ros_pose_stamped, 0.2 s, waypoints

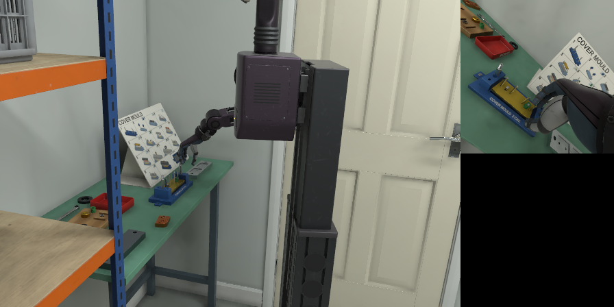R 297 -423 127, 2 -1 -100, 97 -25 2, 29, tips 13 18 105, 17 60 105, 4 60 106, -11 61 102, -23 62 92. Base. Camera 123 1184 663, 1 -96 -30, -100 -2 4
pose: {position: {x: 0.2969, y: -0.4225, z: 0.1266}, orientation: {x: 0.792, y: 0.611, z: 0.004, w: 0.007}}
gripper: {position: 0.0288}
thumb: {thumb_x: 0.0129, thumb_y: 0.0184, thumb_z: 0.1049}
index: {index_x: 0.0175, index_y: 0.0596, index_z: 0.1055}
middle: {middle_x: 0.0038, middle_y: 0.0599, middle_z: 0.1056}
ring: {ring_x: -0.0108, ring_y: 0.0606, ring_z: 0.1018}
little: {little_x: -0.0227, little_y: 0.0618, little_z: 0.0921}
base: {forward: 0.0000, left: 0.0000, turn_left: 0.000}

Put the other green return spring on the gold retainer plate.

pose: {position: {x: 0.3271, y: -0.3955, z: 0.1275}, orientation: {x: 0.778, y: 0.628, z: 0.005, w: 0.007}}
gripper: {position: 0.0290}
thumb: {thumb_x: 0.0129, thumb_y: 0.0185, thumb_z: 0.1049}
index: {index_x: 0.0174, index_y: 0.0599, index_z: 0.1055}
middle: {middle_x: 0.0038, middle_y: 0.0604, middle_z: 0.1052}
little: {little_x: -0.0227, little_y: 0.0619, little_z: 0.0921}
base: {forward: 0.0001, left: 0.0000, turn_left: 0.000}
